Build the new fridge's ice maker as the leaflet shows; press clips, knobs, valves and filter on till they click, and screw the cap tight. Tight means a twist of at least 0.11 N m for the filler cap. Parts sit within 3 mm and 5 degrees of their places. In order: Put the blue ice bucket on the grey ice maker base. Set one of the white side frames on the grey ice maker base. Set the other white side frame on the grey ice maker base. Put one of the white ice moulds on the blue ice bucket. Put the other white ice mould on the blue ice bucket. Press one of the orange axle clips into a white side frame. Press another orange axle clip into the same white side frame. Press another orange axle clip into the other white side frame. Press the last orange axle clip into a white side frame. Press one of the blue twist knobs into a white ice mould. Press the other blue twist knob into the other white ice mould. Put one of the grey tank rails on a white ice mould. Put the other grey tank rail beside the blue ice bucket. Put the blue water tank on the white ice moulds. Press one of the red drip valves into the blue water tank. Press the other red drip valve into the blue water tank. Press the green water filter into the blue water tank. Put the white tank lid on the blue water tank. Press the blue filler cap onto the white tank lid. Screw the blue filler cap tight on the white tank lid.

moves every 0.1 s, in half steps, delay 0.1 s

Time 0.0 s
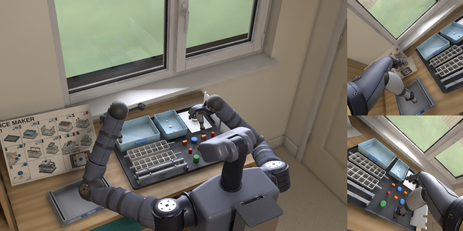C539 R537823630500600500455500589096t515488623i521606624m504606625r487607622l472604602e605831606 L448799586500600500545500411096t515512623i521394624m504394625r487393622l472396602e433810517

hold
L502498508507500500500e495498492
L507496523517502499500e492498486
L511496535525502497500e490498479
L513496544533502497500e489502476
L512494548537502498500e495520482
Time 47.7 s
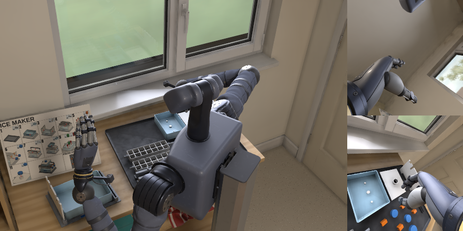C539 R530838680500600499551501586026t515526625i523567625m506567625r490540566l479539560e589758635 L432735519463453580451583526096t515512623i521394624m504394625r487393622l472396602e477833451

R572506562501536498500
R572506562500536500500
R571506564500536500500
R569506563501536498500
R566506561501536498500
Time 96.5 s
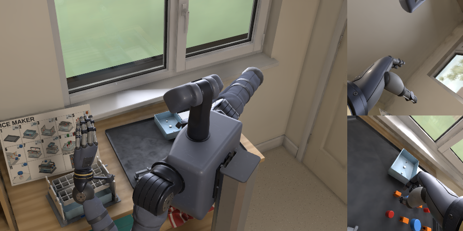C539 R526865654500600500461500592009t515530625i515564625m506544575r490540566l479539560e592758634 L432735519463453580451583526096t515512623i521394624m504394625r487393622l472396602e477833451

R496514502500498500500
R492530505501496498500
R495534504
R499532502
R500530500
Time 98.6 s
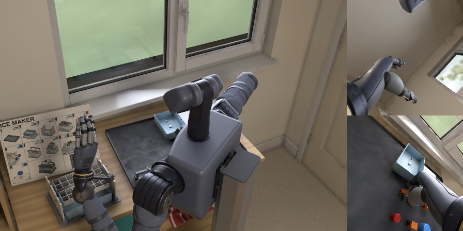C539 R525876655500600500459500591000t515536624i516559625m507544570r490540561l479540555e587766635 L432735520463453580451583526096t515512623i521394624m504394625r487393622l472396602e477833451

hold
R498496499m500500497r500501497l500501498
R499472497499496502500
R494448494501492503500m500500497l500501498
R471440475502484504500r499501499
R445444453503476507500
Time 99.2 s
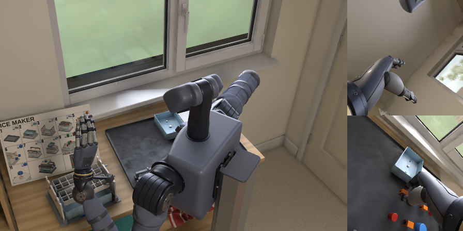C539 R524868654499600501455499589000t515536624i516559625m507544564r490541557l478541552e591761634 L432735520463453580451583526096t515512623i521394624m504394625r487393622l472396602e477833451

R431450442502472508500m500501499r500502499l500501499
R427454437502470508500
R425454436502470508500
R427454437502472508500
R427454437502472508500
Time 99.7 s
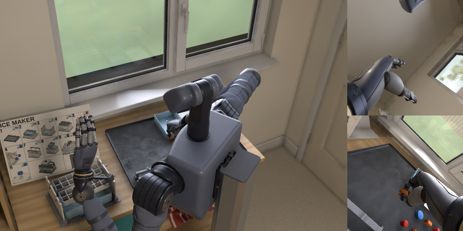C539 R507856639492600502435494576001t515536624i516559625m507545563r490543556l478542551e590761635 L432735520463453580451583526096t515512623i521394624m504394625r487393622l472396602e477833451

R427454437502472508500e471514512
R424456437502472508500
R424458437502470508500
R424466433502470508500
R421470433502472508500
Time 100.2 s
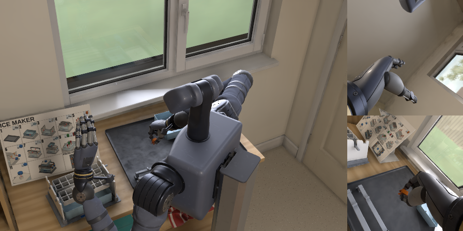C539 R486844621485599500418487556001t515536624i516559625m507545563r490543556l478542551e581766638 L432735520463453580451583526096t515512623i521394624m504394625r487393622l472396602e477833451

R420478432502472508500
R420488432502474508500
R418496431502476508500e419538505
R418498431502476508500e412534501
R419498430502472508500
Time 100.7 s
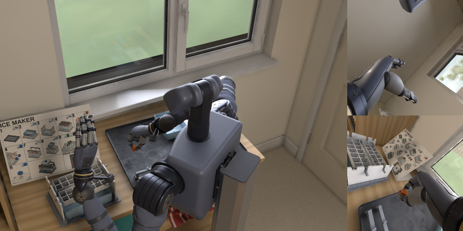C539 R464839603478597498408480533001t515536624i516559625m507545563r490543556l478542551e562776640 L432735520463453580451583526096t515512623i521394624m504394625r487393622l472396602e477833451

R419498430502470508500
R418496431501470510500
R418496431502470508500
R418496431502472508500e413510480
R418496431502472508500e412502477
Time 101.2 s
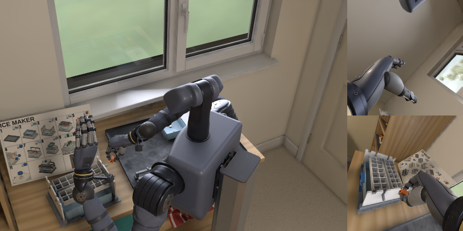C539 R441838583472596492404472506001t515536624i516559625m507545563r490543556l478542551e539784637 L432735520463453580451583526096t515512623i521394624m504394625r487393622l472396602e477833451

R418496431502472508500e414502471
R421498431502472508500e414498467
R420498432501472510500e415494462
R418496431501474510500e415488458
R418496431502474508500e415484451
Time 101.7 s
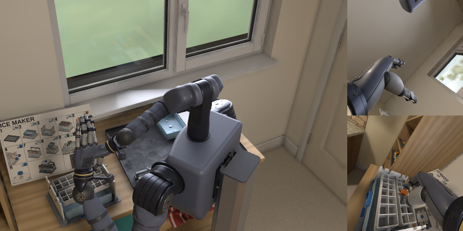C539 R418838564468594486408465480001t515536624i516559625m507545563r490543556l478542551e515783629 L432735520463453580451583526096t515512623i521394624m504394625r487393622l472396602e477833451

R419496434504472509500e414474445
R420500435504470509500
R429504440502472508500
R450516459500480507500
R472528480500488504500
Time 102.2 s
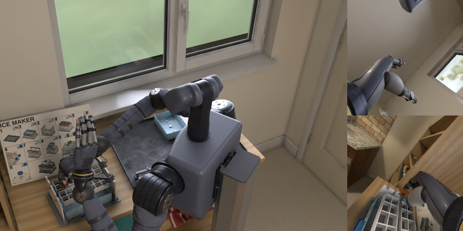C539 R397837545465591479420459456001t515536624i516559625m507545563r490543556l478542551e491775613 L432735519463453580451583526096t515512623i521394624m504394625r487393622l472396602e477833451

R492522495501494503500
R499508502
hold
R500500500
hold
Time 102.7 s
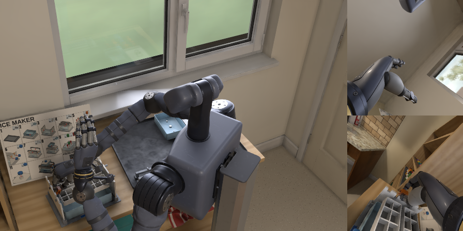C539 R393841542464591477424458451001t515536624i516559625m507545563r490543556l478542551e487775607 L432735520463453580451583526096t515512623i521394624m504394625r487393622l472396602e477833451

hold
hold
hold
Re504510500
Re506516502
Re508518503
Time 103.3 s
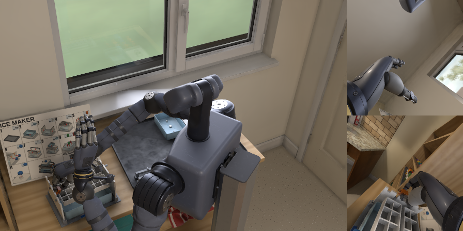C539 R393841542464591477424458451001t515536624i516559625m507545563r490543556l478542551e488776607 L432735520463453580451583526096t515512623i521394624m504394625r487393622l472396602e477833451

Re511522502
Re512528500
Re514534500
Re518544497
R501502498498502499500e519546493
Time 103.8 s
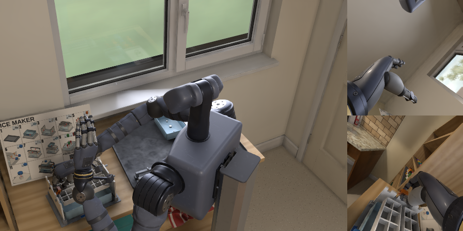C539 R393841542464591477424458451001t515536624i516559625m507545563r490543556l478542551e491783608 L432735519463453580451583526096t515512623i521394624m504394625r487393622l472396602e477833451

R499508497496506500500e518542490
R499510497494508501500
R499510497494510501500
R499510497494510501500
R499510497
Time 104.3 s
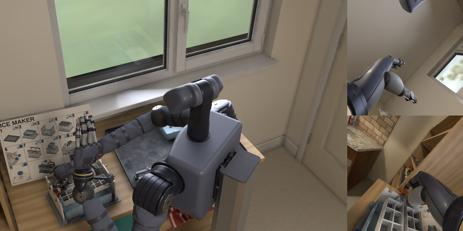C539 R393844541463590476421456458001t515536624i516559625m507545563r490543556l478542551e496796605 L432735519463453580451583526096t515512623i521394624m504394625r487393622l472396602e477833451

R498508499
R495506497
R492504495
R490500494
R492498495501500498500
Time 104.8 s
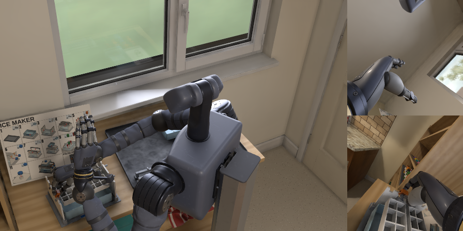C539 R392845541462589476420455460001t515536624i516559625m507545563r490543556l478542551e495797603 L432735520463453580451583526096t515512623i521394624m504394625r487393622l472396602e477833451

R492498495506500490500
R492498495512500481500
R492498495514500478500t503515495
R491498492515500476500
R493500493514500478500
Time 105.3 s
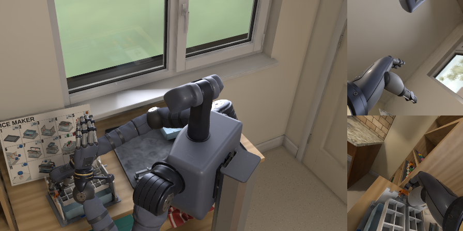C539 R390845540473595482416468457001t514536624i516559625m507545563r490543556l478542551e489791600 L432735520463453580451583526096t515512623i521394624m504394625r487393622l472396602e477833451

R492500495513500480500
R493502496513500480500
R493502496512500481500
R493504496511500483500
R498506496510500485500
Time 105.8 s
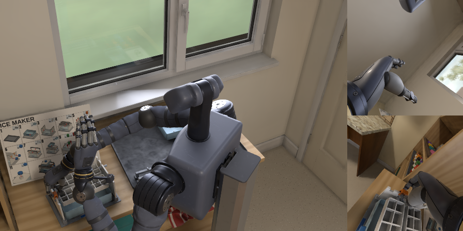C539 R389846539492599494412490454001t515536624i516559625m507545563r490543556l478542551e482784592 L432735520463453580451583526096t515512623i521394624m504394625r487393622l472396602e477833451

R501506498505500492500
R505506503
R508508505
R507508504
R503510502
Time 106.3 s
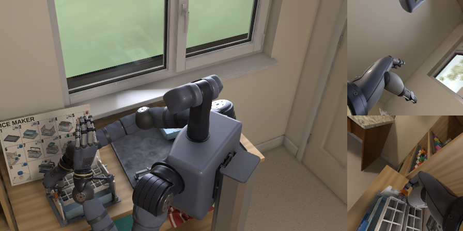C539 R390848539499600499411498454001t515536624i516559625m507545563r490543556l478542551e480783589 L432735519463453580451583526096t515512623i521394624m504394625r487393622l472396602e477833451

R500512500
R500510500
hold
hold
R502504501
R502500501t502511497i502490497
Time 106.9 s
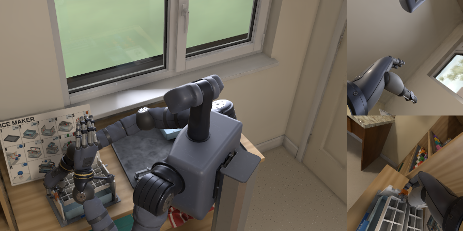C539 R390849540498600498411498454001t515536624i516559625m507545563r490543556l478542551e480783589 L432735519463453580451583526096t515512623i521394624m504394625r487393622l472396602e477833451

Rt501504499i501496499
Rt500499500i500501500
Rt500498500i500502500
Rt500497500i499503500
Rt500497500i499503500
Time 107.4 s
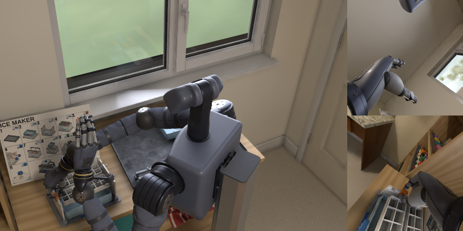C539 R390848540499600499411498454004t515534624i516561625m507545563r490543556l478542551e480783590 L432735519463453580451583526096t515512623i521394624m504394625r487393622l472396602e477833451

hold
Rt500497500m500498503r500500503l500499503
Rm500498505r500499504
Rm500499508r500498507l501498506
Rl500499503
